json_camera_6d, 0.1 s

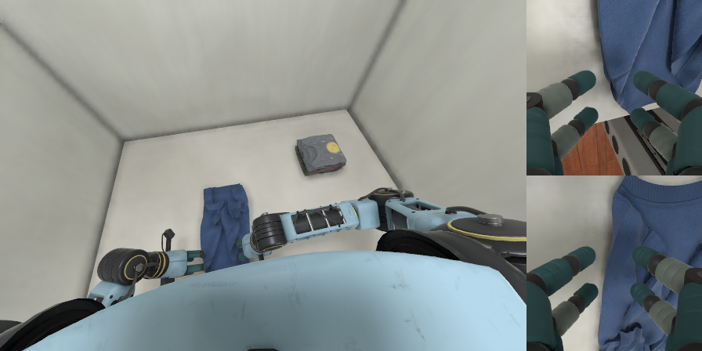R -40 243 572, -24 53 82, -95 5 -31, 29, tips 18 -23 131, 19 23 131, -19 23 131, -19 -23 131. L -211 277 551, 35 41 84, 92 -34 -21, 29, tips 19 22 131, 19 -23 131, -19 -23 132, -19 23 131. Base. Camera 1480, 0 -50 -87
{"right": {"position": [-0.040, 0.243, 0.572], "rotation": [0.201, 0.850, -0.487, -0.949, 0.045, -0.312], "gripper": 0.029, "thumb": [0.018, -0.023, 0.131], "index": [0.019, 0.023, 0.131], "middle": [-0.019, 0.023, 0.131], "ring": [-0.019, -0.023, 0.131]}, "left": {"position": [-0.211, 0.277, 0.551], "rotation": [-0.196, -0.848, 0.492, 0.917, -0.336, -0.214], "gripper": 0.029, "thumb": [0.019, 0.022, 0.131], "index": [0.019, -0.023, 0.131], "middle": [-0.019, -0.023, 0.132], "ring": [-0.019, 0.023, 0.131]}, "base": [0.000, 0.000, 0.000]}

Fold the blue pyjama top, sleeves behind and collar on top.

{"right": {"position": [-0.046, 0.251, 0.578], "rotation": [0.201, 0.851, -0.485, -0.955, 0.060, -0.289], "gripper": 0.029, "thumb": [0.018, -0.022, 0.132], "index": [0.019, 0.023, 0.131], "middle": [-0.019, 0.023, 0.131], "ring": [-0.019, -0.023, 0.132]}, "left": {"position": [-0.202, 0.279, 0.561], "rotation": [-0.197, -0.851, 0.486, 0.924, -0.327, -0.198], "gripper": 0.029, "thumb": [0.019, 0.022, 0.131], "index": [0.019, -0.023, 0.131], "middle": [-0.019, -0.023, 0.132], "ring": [-0.019, 0.023, 0.131]}, "base": [0.000, 0.000, 0.000]}
